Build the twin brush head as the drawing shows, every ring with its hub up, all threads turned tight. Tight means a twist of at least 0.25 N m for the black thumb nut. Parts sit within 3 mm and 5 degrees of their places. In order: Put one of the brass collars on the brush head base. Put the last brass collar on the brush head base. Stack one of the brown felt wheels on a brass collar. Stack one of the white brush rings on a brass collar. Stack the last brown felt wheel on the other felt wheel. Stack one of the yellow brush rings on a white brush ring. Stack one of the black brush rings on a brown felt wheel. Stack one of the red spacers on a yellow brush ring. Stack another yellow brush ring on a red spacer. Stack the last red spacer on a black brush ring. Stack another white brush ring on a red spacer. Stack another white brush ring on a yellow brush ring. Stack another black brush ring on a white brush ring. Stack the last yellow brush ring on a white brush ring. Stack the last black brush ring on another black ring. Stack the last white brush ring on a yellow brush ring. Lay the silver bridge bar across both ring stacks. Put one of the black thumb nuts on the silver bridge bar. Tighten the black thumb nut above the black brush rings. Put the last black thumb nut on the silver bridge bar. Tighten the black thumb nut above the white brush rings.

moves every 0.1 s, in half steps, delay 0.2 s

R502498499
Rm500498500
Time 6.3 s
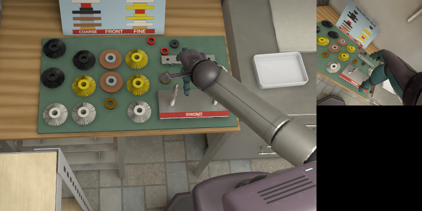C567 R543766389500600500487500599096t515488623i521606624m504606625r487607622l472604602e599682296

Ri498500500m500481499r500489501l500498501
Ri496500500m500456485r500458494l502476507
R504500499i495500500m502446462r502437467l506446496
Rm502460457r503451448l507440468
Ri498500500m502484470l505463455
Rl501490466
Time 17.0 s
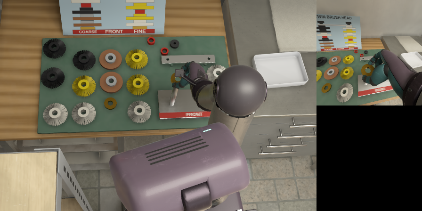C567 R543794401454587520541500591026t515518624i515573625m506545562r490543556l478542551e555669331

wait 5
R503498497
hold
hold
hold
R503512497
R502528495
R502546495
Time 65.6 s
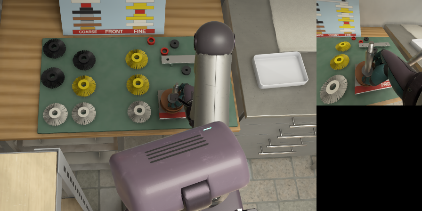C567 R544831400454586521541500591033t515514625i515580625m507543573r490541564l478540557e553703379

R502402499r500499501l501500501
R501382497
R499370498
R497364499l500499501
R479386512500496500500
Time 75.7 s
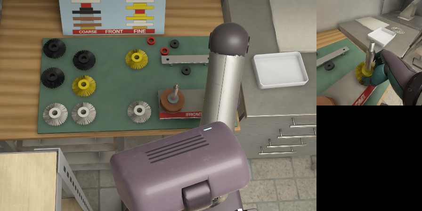C567 R586832401475587543586500551034t515514624i515580626m507544569r490541561l478540555e563705380

R501450497m499500501r500500502
R499424498
R499396498m500500501r500499501l501499501
R499376498
R499366498
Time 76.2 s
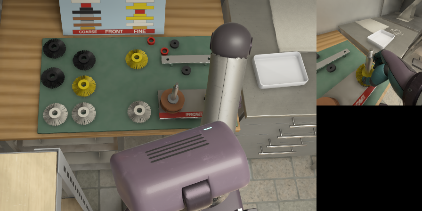C567 R586825401475587543586500551034t515513624i515580626m506544574r490541565l478540558e562697374

R497360499
R475378507498494501500
R437410520498484501500
R402454534500476500500
R384492543500472500500
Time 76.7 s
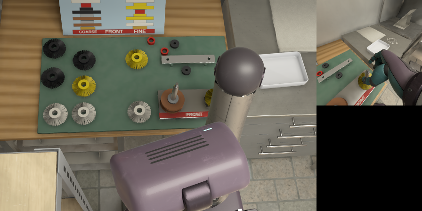C567 R585798402475587543586500551034t515513624i515580626m506544574r490540566l479539559e557672340

R376520545500470500500
R376536545500470500500
R376542545501470502500e451530568
R377546543501472502500
R377546543501472502500
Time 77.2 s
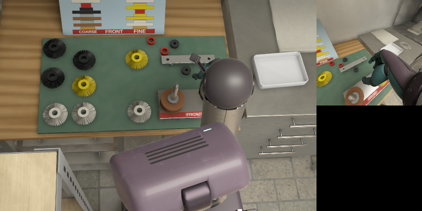C567 R562795410467587537575500567034t515513624i515580626m506544574r490540566l479539559e549672337

R377548543500472500500
R377548543500470500500
R377548543501470502500
R379546542501470502500
R379546542501470502500
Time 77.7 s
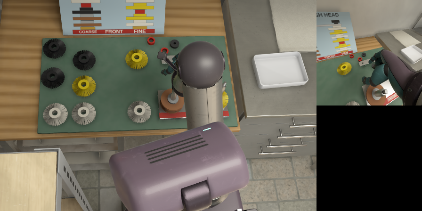C567 R535805420460587529559500581034t515513624i515580626m506544574r490540566l479539559e538680351

R379546542500472500500
R377548543500472500500
R377548543500472500500
R380548544501472502500
R380546544501472502500
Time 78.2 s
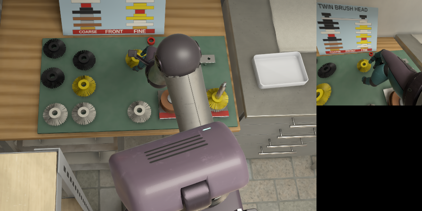C567 R508816429455587520540500592034t515513624i515580626m506544574r490540566l479539559e528690361

R380546544501470502500
R377546543502470499500
R380546544502472499500
R385542540501474502500
R397538538501476502500
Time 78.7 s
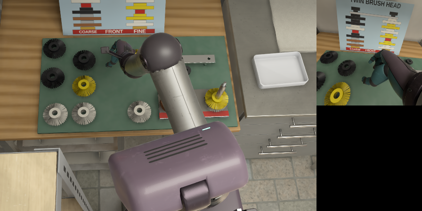C567 R482826439451587509520501598034t515513624i515580626m506544574r490540566l479539559e520704370

R418530531501480502500
R442522522502486499500
R464512512500490500500
R481504507
R492500503501498502500
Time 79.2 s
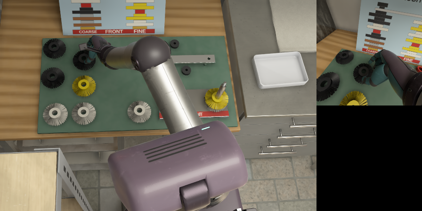C567 R460835446450587501503500600034t515513624i515580626m506544574r490540566l479539559e516718377

hold
hold
hold
hold
hold
R504498499
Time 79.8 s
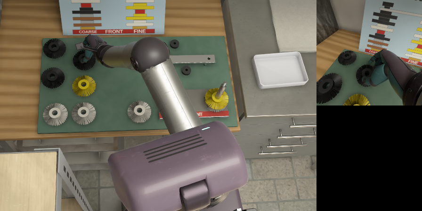C567 R458836447450587500501500600034t515513624i515580626m506544574r490540566l479539559e515720378

R504496499
hold
R504496499
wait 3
R502508499
R501520497
R503534497
R503540497
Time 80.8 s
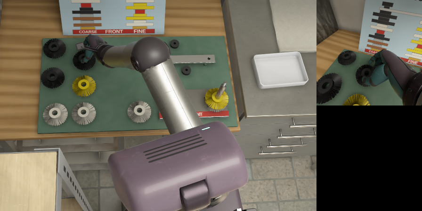C567 R458837447450587500501500600034t515513624i515580626m506544574r490540566l479539559e515721378

R503538497
R503532497e486528503
R501518497e487518498
Re490508497
Rt500501500
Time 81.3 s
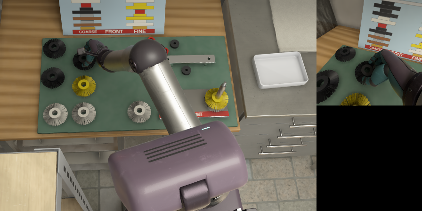C567 R458844447450587500501500600034t515513624i515580626m506544574r490540566l479539559e514726380

hold
hold
Rt500506500i500494500
Rt500512500i500488500
Rt500512500i500488500
Rt499502500i500494500
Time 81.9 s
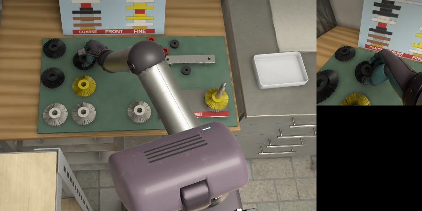C567 R458844447450587500501500600030t515516624i515577626m506544574r490540566l479539559e513727379

Rt500503499i501495499
Rt501510498i502488497m500500497r500500498l500500498
Rt501517496i502483495r500500497
Rt501518496i502483495m500500497r500500497l501500497
R502498495t500519496i502483496m500500497r500500497
R502484495m500500497r500500497l501501497
R508466493t500518496i502482496m500500497r500500497
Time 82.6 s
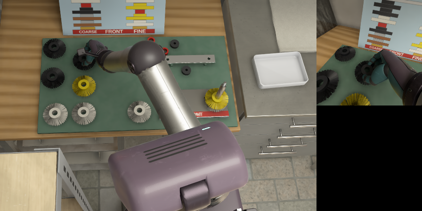C567 R458844447450587500501500600023t516520624i515571625m507544571r490540563l479539557e513727379

R519440489500504500500t501512498i501487497m500500497r500500497l500500498
R536420481500506500500t502507499i501492498m500500497r500500497l500500498
R557408468500510500500m500500497r500501498
R576406457500514500500t502508499m500500497l500501499
R592410447500518500500t501510498i501490498m500501498r499501499l500501499
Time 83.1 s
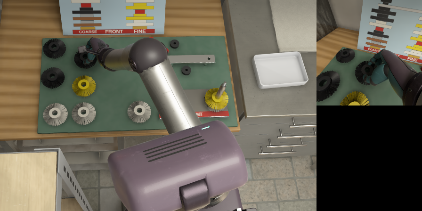C567 R460837445450587501503500600023t515520624i515571625m507544566r491540559l479540553e515719377

R599418444500520500500t501512498i501488498m500501498r499501499
R606426440500520500500t501514497i501486497l500501499
R608432439500520500500t501515497i502484496r500501499
R612436438500520500500t502517497i503483496r500501499
R612436438500522500500t502518497i503482496r500501499
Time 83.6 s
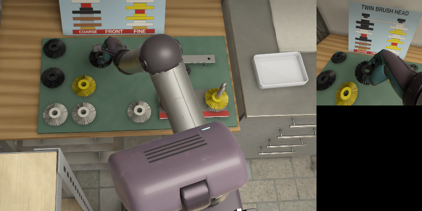C567 R478818435451587508515500599024t515520624i515571625m507545563r490541557l479541552e521698365

R614438437500522500500t502518496r500501499
R611438436500522500500
R611438436498522501500
R612438438498522501500
R613442435499520498500
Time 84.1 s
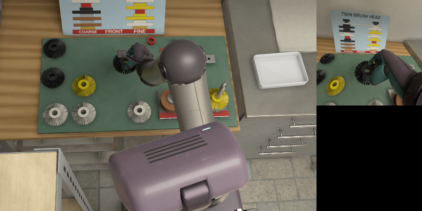C567 R502805422452586516530499595023t515521624i515571626m507545563r490543556l478541551e531682352

R616444437499522498500
R615448435500522500500
R613454435500522500500
R606470440500520500500
R594486446500518500500
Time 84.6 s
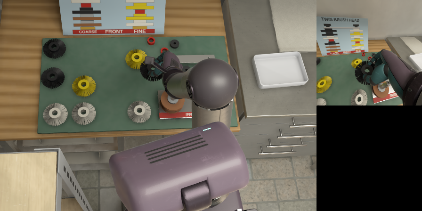C567 R525793409456587523545500589023t515521624i515571626m507545563r490543556l478541551e544671333

R567504462
R541516477498508501500t502515497i502484496
R518516490t501510498i501489497
R508512497t501507499i500491498
R504504499
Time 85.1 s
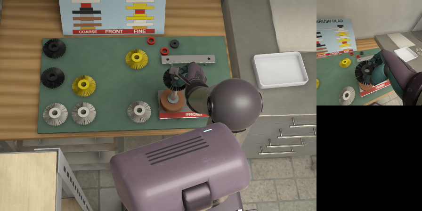C567 R543790399458586528555500583023t515521624i515571626m507545563r490543556l478541551e551668323

Ri501492499m500500501
Rt501509499r500500501
hold
hold
hold
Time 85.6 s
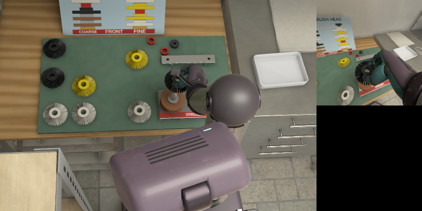C567 R544792399458587528556500583024t515520624i514571626m507545563r490543556l478541551e551668325

hold
R501500497
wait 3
R502514499
R504528499
R504544499
R502554499
R502560499e469538593
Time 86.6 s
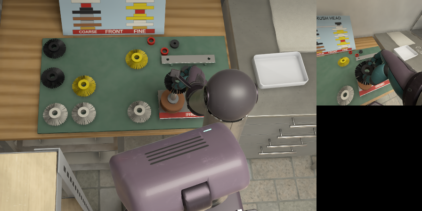C567 R544795399458587528556500583024t515520625i514571626m507545564r490543557l478541551e550669328

R502564499e467548600
R501578497e465564618
R501592497e468584634
R501598497
R501594497
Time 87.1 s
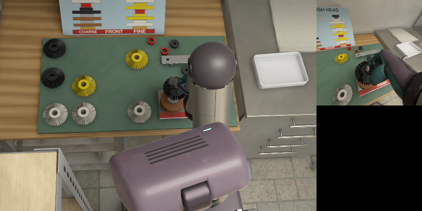C567 R544809399458587528556500583024t515520625i514571626m507545564r490543557l478541551e544677348

R503574497
R503552497
R501528497
R501514497t500506499i501493499
Rt500502500i500498500
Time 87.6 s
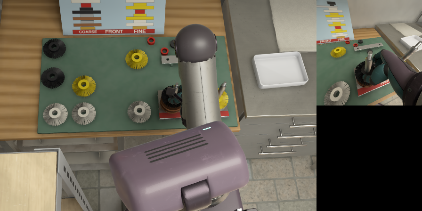C567 R544825399458587528556500583024t515520625i514571626m507545564r490543557l478541551e540696371

Rt500499500i500501500
R502498499t500497500i500503500
Rt500495500i500505500
Rt500493500i500508500m500499505r500500503l500500503
Rt500497500i500506500m500498507r500499504l500499503
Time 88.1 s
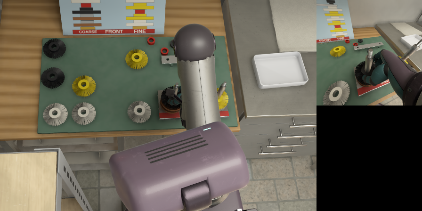C567 R544827399458587528556500583027t515518625i514574626m507545564r490543557l478541551e540698373

Ri500503500m500499507l501498506
R501498497m500500505r500497504l500498504
Ri501499500m500500504r500498504l500500503
Rl500500502
R501498497r500500502
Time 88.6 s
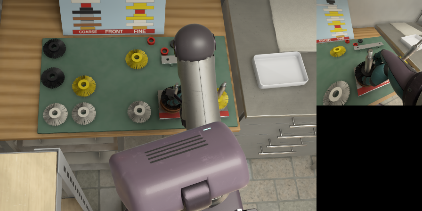C567 R544826399458587528556500583034t515514625i514581626m507543572r490540562l478539557e540698373

Rr500500502
Rl500500501
Rr500501501
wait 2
R503484497
R503464497
R503436497
R501412497
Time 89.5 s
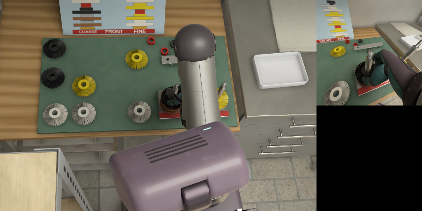C567 R544825399458587528556500583033t515514625i515580626m507543574r490540566l478539559e540697372

R501388497
R500374500
R495378517
R490398539t500505500i500495500
R481448574500502500500i500495499
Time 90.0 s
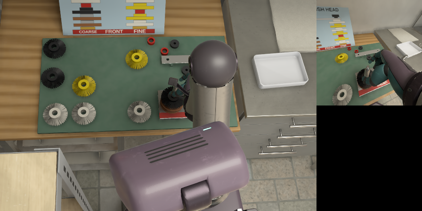C567 R544804399458587528556500583033t515514625i515580626m507543574r490540566l478539560e545677349

R473500598
R470542614t500505499i500494499r500500499
R468564615500502500500t500500499i500501500r499500500
R471574612502504499500t500499500i500501500
R472578607t500499500
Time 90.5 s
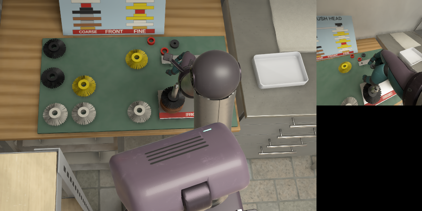C567 R539799417459587528557500582023t515520624i515572625m507543574r490540566l478539559e545674342

R471580605e450586600
R471580605502502499500r501500500
R473580605
R471580605500504500500
R473580607
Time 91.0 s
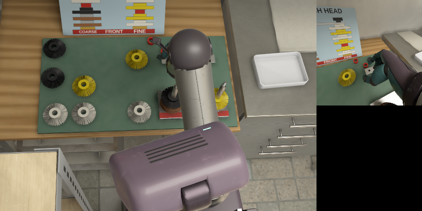C567 R533816441460587529558500581025t515519624i515575625m507543574r490540566l478539560e535690364

R473580605
R476572595502502499500
R479562581
R485546560
R491532541
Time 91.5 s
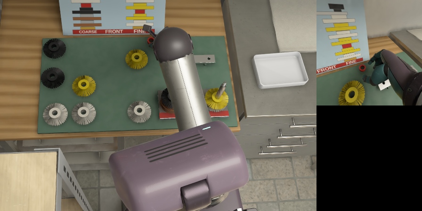C567 R526834465460587529559500580025t515519624i515575625m507543574r490540566l478539560e528715381

R495516523503502501500
R499508511
R501502504
hold
hold
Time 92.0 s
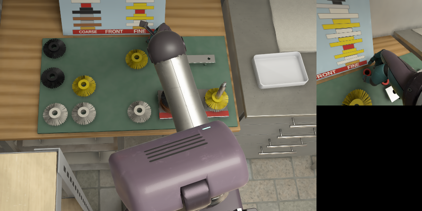C567 R525838470460587530560500580025t515519624i515575625m507543574r490540566l478539560e526721383

hold
R501508497
R502520499
R502534499
R504542501498500501500
R504538499
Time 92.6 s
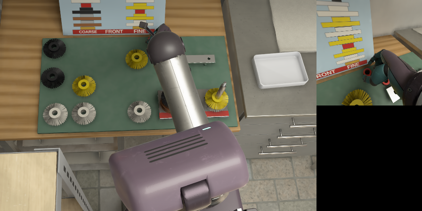C567 R525840471460587531560499580025t515519624i515575625m507543574r490540566l478539560e526723384

R504530499
R502516499
hold
hold
R503500497
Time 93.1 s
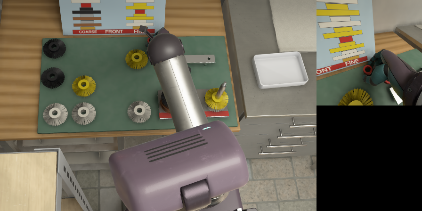C567 R525847471460587530560500580025t515519624i515575625m507543574r490540566l478539560e526728386

Rt500500501
hold
Rt500511500i500490500
Rt499512500
Rt499512499i500489500
Rt499506498i500496499
Rt500512496i501490497m500500497r500500497l501500498
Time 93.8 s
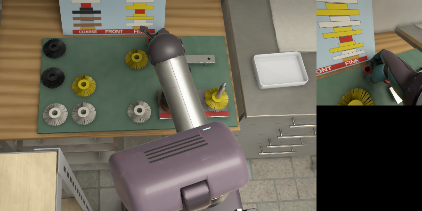C567 R525847471460587530560501580015t516525625i515567625m507543574r490540566l478539560e527729386

Rt501518495i503485495
R503492497t501517495m500500497r500500497l501500497
R507478491500502500500t500517495i502484495m500500497r500500497
R518456479500504500500t500514496i501487496m500500497l501500498
R534436463500506500500t500509498i500492498m500500497r499500497l500500498
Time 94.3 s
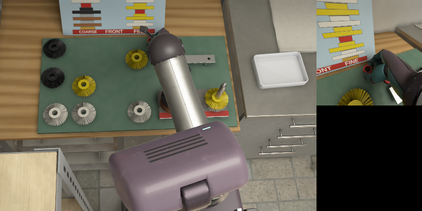C567 R525847470460587530560500580013t516527624i516566625m507543571r491540563l479539557e526728386

R551422444500508500500t501507499i501493499m500500497l500500498
R564418427500512500500m500500497r500500497l500500498
R572416416500514500500t501509498i502491498m500500497l500501498e522406454
R577418410500514500500t501511497i502489497r500501498l500501498
R580420409500514500500t501513497i502487497m500501498
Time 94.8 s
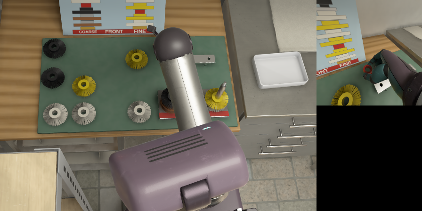C567 R534833461462587532565500576014t516527624i515567626m507543566r490540559l479540554e529714381

R584424405500514500500t501515496i502486496l500501499
R584426405500514500500t501516496i502485495m500501499r500501499l500501499
R584426405500516500500t501517496i502484495
R582426406500516500500r500501499
R582426406500516500500r499501499
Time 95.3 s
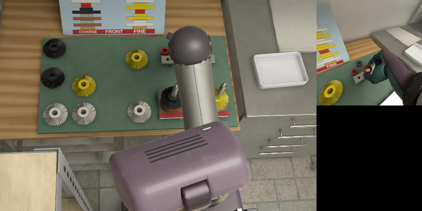C567 R551817441466587536573500569014t516527624i516566625m507545563r490541557l478541552e537695369

R584428405500514500500
R583430403498514501500
R585434403498514501500
R584436401500516500500
R583448403500516500500
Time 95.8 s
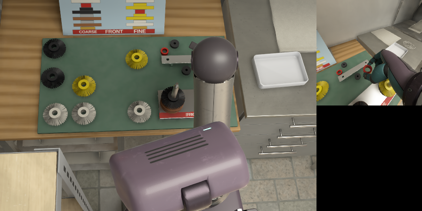C567 R568801421470587540580500560014t516527625i516566625m507545563r490542556l478542551e546679352

R577462410500514500500
R562484428500512500500
R542504451t502515496i502487496r500501500
R523514475t501509498i500492498m500501499
R511514490498502501500t501507498i500494498
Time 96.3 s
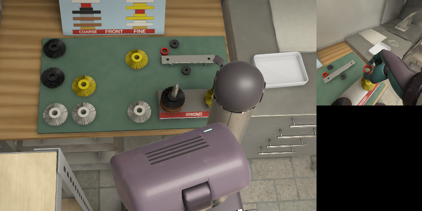C567 R584793403474587543586500551014t516527625i516566625m507545563r490542556l478542551e555670334

Rm499500500
Rm500499501
hold
hold
R501514496
R501528496
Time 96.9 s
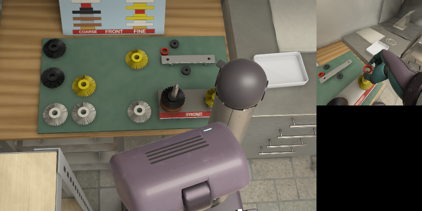C567 R586795401475587543586500550014t516527624i515567625m507545563r490543556l478542551e556671335

R501544496e500526568
R499554498e501536582
R499560498
R499566498
R501578497
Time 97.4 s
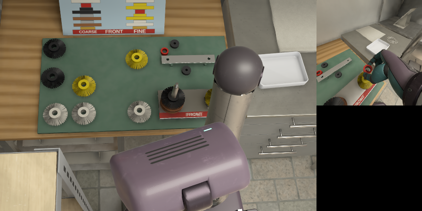C567 R586802401475587543586500550014t516527624i515567625m507545563r490543556l478542551e557674344

R501592497
R501598497
R501594497
R501574496
R501552496
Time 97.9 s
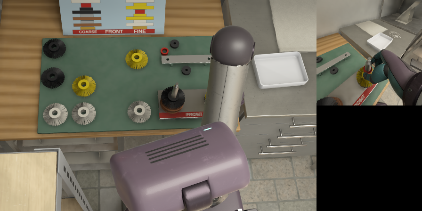C567 R586820401475587543586500550014t516527624i515567625m507545563r490543556l478542551e560689367

R501530496
Rt499505499i501494499
Rt499502500i500498500
Rt500499500i500501500
R501498497t500497500i500503500
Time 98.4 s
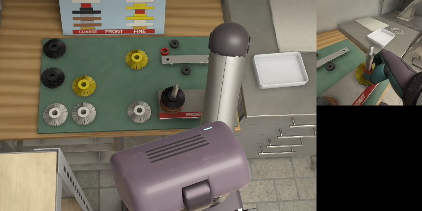C567 R586829401475587543586500550015t517527624i515567625m507545563r490543556l478542551e562701378

Rt500495500i500505500
Rt499493500i500506500m500499505r500498503l500499501
Rt499495500i500504500m500500506r500498506l501498505
Rm500500506r500498506l500499504
Rm499500506r500500502l500499503
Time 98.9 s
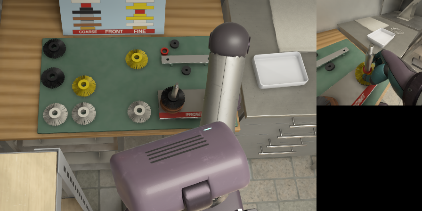C567 R586829401475587543586500550024t516520625i515574625m507544566r490542558l478541552e562701378

R500490500t499495500i500505500r500500502l500500502
R499476498m500500503r500500502
R499450498l501500502
R501422497m500500501r500500502e481418426
R501396497t500499500r500500502l500500502
